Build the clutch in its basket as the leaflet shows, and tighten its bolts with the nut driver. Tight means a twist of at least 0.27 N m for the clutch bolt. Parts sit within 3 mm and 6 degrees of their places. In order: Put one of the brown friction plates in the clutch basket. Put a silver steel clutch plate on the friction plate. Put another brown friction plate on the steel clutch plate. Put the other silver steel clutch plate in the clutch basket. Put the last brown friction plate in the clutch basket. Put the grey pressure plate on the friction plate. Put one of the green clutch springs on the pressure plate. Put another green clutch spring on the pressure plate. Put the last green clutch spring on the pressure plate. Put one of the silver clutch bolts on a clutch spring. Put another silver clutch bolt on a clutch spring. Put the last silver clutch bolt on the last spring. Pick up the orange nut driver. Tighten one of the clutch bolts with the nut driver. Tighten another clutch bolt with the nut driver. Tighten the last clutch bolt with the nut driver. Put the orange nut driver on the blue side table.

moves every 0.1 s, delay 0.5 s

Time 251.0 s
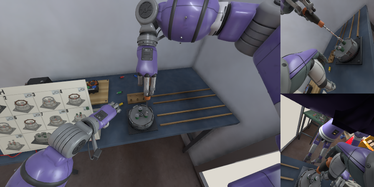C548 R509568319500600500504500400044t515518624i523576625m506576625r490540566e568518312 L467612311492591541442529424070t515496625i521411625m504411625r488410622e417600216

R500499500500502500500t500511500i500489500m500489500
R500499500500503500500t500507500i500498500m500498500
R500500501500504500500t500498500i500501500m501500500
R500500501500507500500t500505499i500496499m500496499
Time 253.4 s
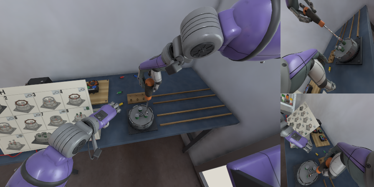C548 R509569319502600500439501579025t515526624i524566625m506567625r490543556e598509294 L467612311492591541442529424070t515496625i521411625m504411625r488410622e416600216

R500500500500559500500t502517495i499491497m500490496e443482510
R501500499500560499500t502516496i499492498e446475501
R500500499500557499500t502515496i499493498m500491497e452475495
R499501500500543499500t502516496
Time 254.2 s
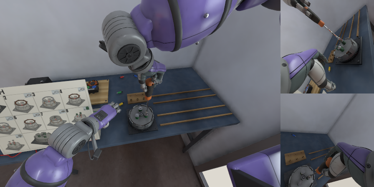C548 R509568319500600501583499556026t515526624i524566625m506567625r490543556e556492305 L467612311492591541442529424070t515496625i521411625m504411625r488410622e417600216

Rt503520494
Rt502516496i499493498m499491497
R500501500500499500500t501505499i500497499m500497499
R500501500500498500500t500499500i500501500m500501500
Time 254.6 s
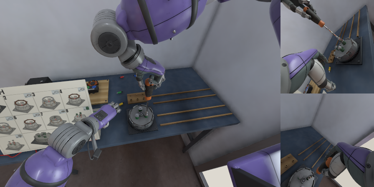C548 R509568319501600501594499533025t515526624i524566625m507567625r490543556e552492305 L467612311492591541442529424070t515496625i521411625m504411625r488410622e416600216

R500501500500495500500t500499500i500501500
R500501500500489500500t500499500i500502500m500502500
R500501500500472500500t500498500i500502500m500502500e513495496
R500500500500455500500t499494500i500506500m500507500r500499502
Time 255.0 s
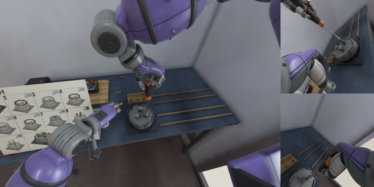C548 R509568319501600501594499534026t515526624i524566625m506567626r490543556e552492306 L467612311492591541442529424070t515496625i521411625m504411625r488410622e416600216

R500499500500446500500t500493500i500507500m500507500r500499505
R500500500499444500500t500495500r500499505e545502491
R501500500499444499500i500503500r500499506
R501500500500444499500r500499505
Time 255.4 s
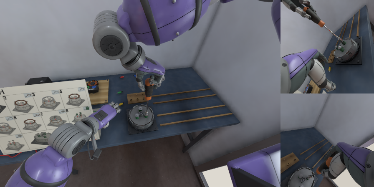C548 R509569319501600501586499551031t515524624i524569625m506570626r490543556e554491305 L467612311492591541442529424070t515496625i521411625m504411625r488410622e417600216

R501501500500445500500r500499504e560522482
R500500500499445500500e559533481
R500499500499447500500r500500501
R501501501499451500500
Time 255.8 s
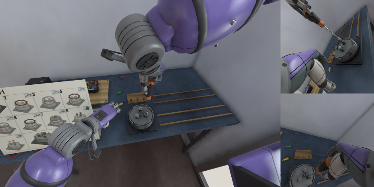C548 R509569320501600500524499597044t515517624i524576625m506577626r490541562e572492302 L467612311493591541442529424070t515496625i521411625m504411625r488410622e416600216

R500500501500453501500
R500500501499456501500
R500500501499457500500
R500500502500456500500e501522507 Le500500500
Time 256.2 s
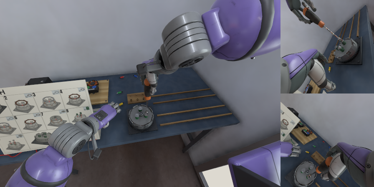C548 R509569319502600500449501586044t515517624i524576625m506577626r490540565e594504295 L467612311492591541442529424070t515496625i521411625m504411625r488410622e416600216

R500500501500455500500e494529514
R501501501499453499500
R500500500500449499500
R499500500500444500500
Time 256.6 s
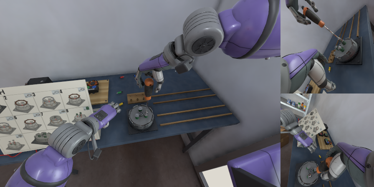C548 R509569319501600500408501539044t515517624i524576625m506577626r490540566e602511291 L467612311492591541442529424070t515496625i521411625m504411625r488410622e416600216

R499500499499443500500
R500501500499443499500e457503527
R500500500500445499500
R500500500500444499500e453494520
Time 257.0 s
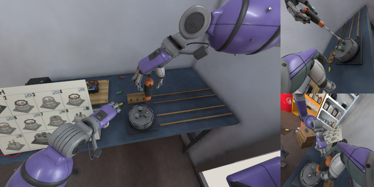C548 R509569320502600501404502473044t515517624i524576625m506577626r490540566e597520298 L467612311492591541442529424070t515496625i521411625m504411625r488410622e416600216

R499500500500444499500
R500500500500457499500e466493510
R500501500501480499500
R501500500501494499500
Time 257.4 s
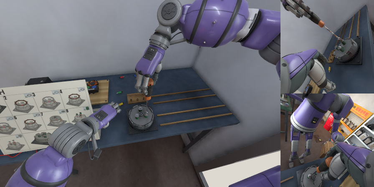C548 R509569319500600501452501413044t515517624i524576625m506577626r490540566e581522308 L467612311492591541442529424070t515496625i521411625m504411625r488410622e416600216

R501500500501499499500
Rm500499499
Rt500506500i500494500m500493499
R500499501500502500500t500511500i500489500m500489500
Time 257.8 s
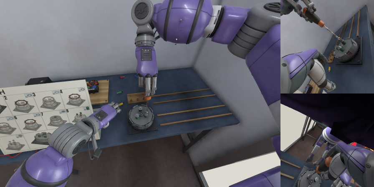C548 R509569319500600500507500400044t515517624i524576625m506577626r490540566e568520313 L467612311492591541442529424070t515496625i521411625m504411625r488410622e417600216

R500499501500504500500t500506500i500498500m500498500
R500499500500505500500t502519495i499492498m500492497r500500498
R500500500500507500500t500501500i500497500m500497500r500500501
R500500500500511500500t499500500i500499500m500498500r500500501
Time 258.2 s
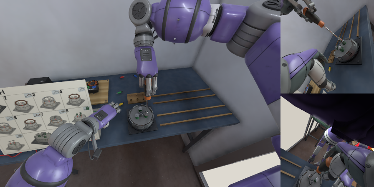C548 R509569319501600501508501400041t515518624i524575625m506574625r490540566e567520313 L467612311492591541442529424070t515496625i521411625m504411625r488410622e416600216

R500500500501525500500t501516495i499493498m499491497r500500499
R501500500501542500500t504533487i498486495m499485493r500500497e534499488
R501500500500554501500t505538483i498483494m499482492
R501500500500558501500t505537483i498482494m499480492r500500497e547498477
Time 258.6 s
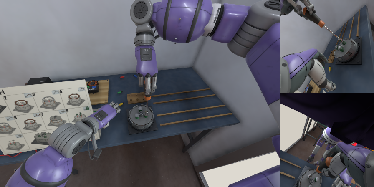C548 R509568320501600501502501400025t516528623i524567625m507569625r490540565e569520313 L467612311492591541442529424070t515496625i521411625m504411625r488410622e416600216

R500499500501560501500r500500497
R500500500501558501500t504533486i498483495m500482493r500500497e542494471
R500500500501556501500t503529489i498486496m500485494r500500497
R500500500501552501500t502524492i498489497m500487495e527488475
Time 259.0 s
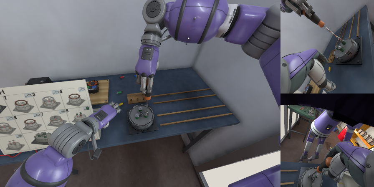C548 R509568320501600501452502412022t515529623i523566624m506568624r490540563e580520308 L467612311492591541442529424070t515496625i521411625m504411625r488410622e416600216

R500500500501550502500t502518495i498492498m499490497r500501497
R500500499500546502500t502514496i499494498m500492497e512486485
R500500499500544501500t501512497i499495499m500493498
R500500499500545500500t501510497i499496499m500494498r500501499e497492501
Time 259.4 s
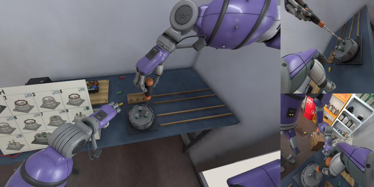C548 R509569320502600501403502476022t515529624i524565625m507567625r490540560e597518298 L467612311492591541442529424070t515496625i521411625m504411625r488410622e416600216

R499500500500547500500t501514496i499494498m499492497
R499500501501550501500t502517495i499492498m499491497r499502499
R499500501501553501500t502521494i499491498m500489496
R499500501501558501500t502524492i499489497m500487495
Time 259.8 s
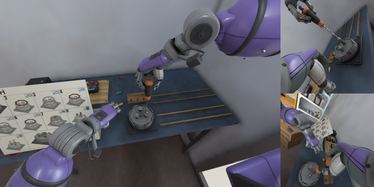C548 R509569320501600501409501542024t515528624i524566625m507568625r490541557e602513291 L467612311492591541442529424070t515496625i521411625m504411625r488410622e416600216

R499500501501558500500e442477527
R500500501501559500500t502522493i499490497m499488496
R500500501501560500500t502520493i498491497e437484518
R500500500500560500500t502519494m500489496e439478508
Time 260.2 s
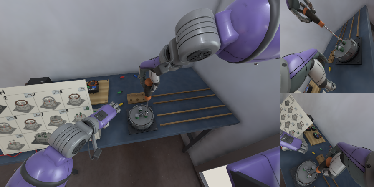C548 R509569319501600500457500590023t515529624i523566625m506568625r489543556e594509297 L467612311492591541442529424070t515496625i521411625m504411625r488410622e416600216

R500500500500559499500t502517495i499492498m500490496e444469498
R500500499500555499500t502516495e452472493
R500501500500542500500i499493498m500491496e467481493
R500501500500526500500t501515496
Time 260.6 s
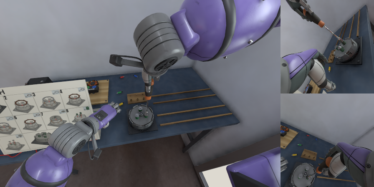C548 R509568320500600501538499593023t515529624i524566625m506568625r489544555e571501306 L467612311492591541442529424070t515496625i521411625m504411625r488410622e416600216

R500501500500511500500
Rt502518494i499491497m499490496
R500501500t502520493m499489496
Rt502521493
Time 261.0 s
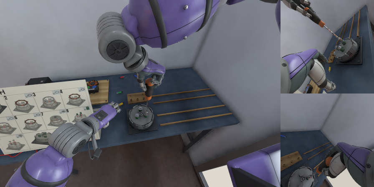C548 R509569320501600501590499543023t515529624i524566625m506568625r489544555e553491305 L467612311492591541442529424070t515496625i521411625m504411625r488410622e417600216

Rt501515496i499493498m500492497
R500501500500499500500t500504499i500498499m500497499
R500501500500497500500t500499500i500501500m500501500
R500501500500494500500t500499500i500501500m500501500
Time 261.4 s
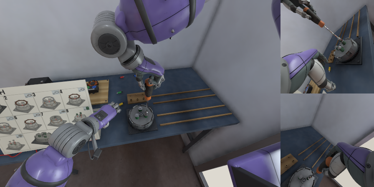C548 R509569320501600501594499533023t515529624i524566625m506568625r489544555e551491305 L467612311492591541442529424070t515496625i521411625m504411625r488410622e416600216

R500501500500488500500t500498500i500502500m500502500
R500500501500471499500t500498500i500502500m500503500
R500500500500454499500t500493500i500506500m500506500r500499502e527494494
R501500500500445500500t500492500i500507500r500499505
R501500499499445500500m500504500r500499505
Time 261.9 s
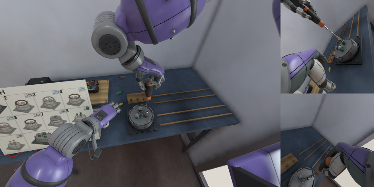C548 R509569320501600501593499537026t515527624i524567625m506569625r489544555e551490305 L467612311492591541442529424070t515496625i521411625m504411625r488410622e416600216

R500500500499445500500r500499505
R500499500500444500500r501499505e562525489
R500499500500446500500t500499501i500501501r501499504
R501500500500446500500r500499503
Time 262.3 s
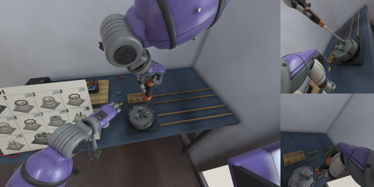C548 R509569320501600501558499581038t515521624i524573625m506575625r489543558e561489303 L467612311493591541442529424070t515496625i521411625m504411625r488410622e416600216

R501501500499447500500e547527478
R501501501499450500500
R500500501499454500500
R500500501500455500500
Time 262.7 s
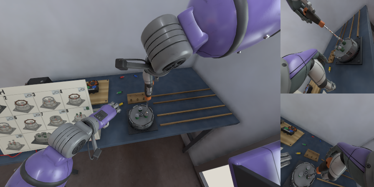C548 R508569320501600501484500599044t515518624i524576625m506576625r490541564e584498298 L467612311493591541442529424070t515496625i521411625m504411625r488410622e416600216

R500500501500457500500e507520501
R500500501500456500500
R500500501499455500500
R500500501499452500500
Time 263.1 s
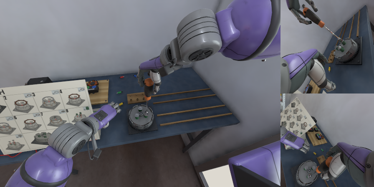C548 R509569319502600500423501564044t515517625i524576626m506576625r490540566e600507291 L467612311492591541442529424070t515496625i521411625m504411625r488410622e416600216

R500500500499448499500
R499500500500444500500e467506527
R499500500500444500500
R499500499500444500500
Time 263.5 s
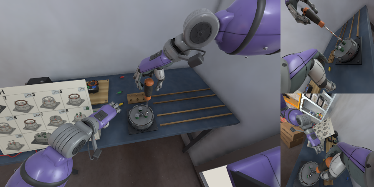C548 R509569320501600501400501507044t515517625i524576626m506576625r490540566e601514293 L467612311492591541442529424070t515496625i521411625m504411625r488410622e416600216

R500501499499444499500e454502524
R500501500500445499500
R500500500501446499500e456498516
R500501500500460498500
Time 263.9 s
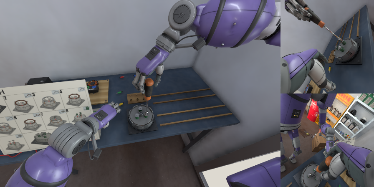C548 R509569320501600501423501436044t515517625i524576626m506576625r490540566e589517303 L467612311492591541442529424070t515496625i521411625m504411625r488410622e416600216

R500500500500480498500
hold
hold
R501499500501501500500t500502500i500498500m500499500
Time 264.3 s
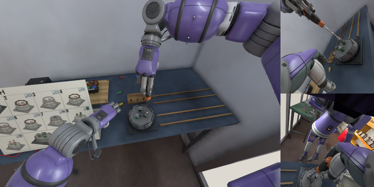C548 R509569320499600500491500400044t515517625i524576626m506576625r490540566e571519311 L467612311492591541442529424070t515496625i521411625m504411625r488410622e416600216

R500499500501502500500t500508500i500492500m500494500
R500499500500504500500t500511500i500494500m500489500
R500500500500505500500t500505500i500494500m500495500
R500500500500509500500t500504500i500495500
